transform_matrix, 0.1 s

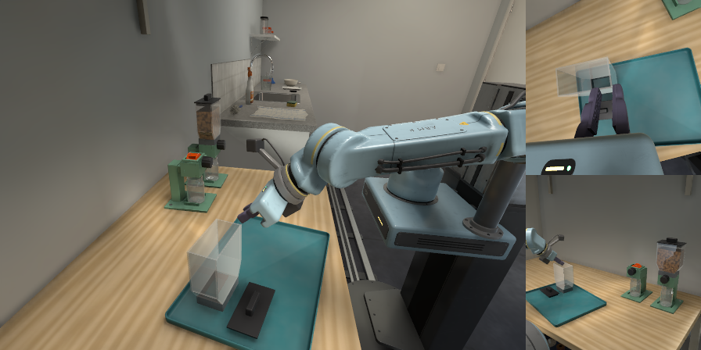R 545 423 1018, 71 -14 -69, -21 -98 -1, 18. Camera 483 841 1291, 9 -90 -43, -99 -11 4
matrix: 0.672 -0.208 0.711 0.545 -0.151 -0.978 -0.143 0.423 0.725 -0.011 -0.689 1.018; gripper: 0.018

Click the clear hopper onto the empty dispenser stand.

matrix: 0.675 -0.208 0.708 0.558 -0.150 -0.978 -0.144 0.418 0.722 -0.009 -0.692 1.004
